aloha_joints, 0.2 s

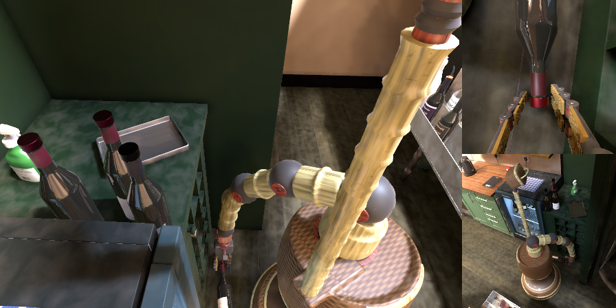R joints -21 112 15 44 43 17 2, 435 214 30, -13 16 -98, 39 91 10, 52. Torso joints 25. Camera -169 503 1545, 61 -35 -71, -51 -86 -1
[-0.366, 1.957, 0.257, 0.761, 0.743, 0.299, 0.035, 0.39, 0.025]

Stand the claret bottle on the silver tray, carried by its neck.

[-0.365, 1.960, 0.252, 0.762, 0.734, 0.301, 0.044, 0.09, 0.025]
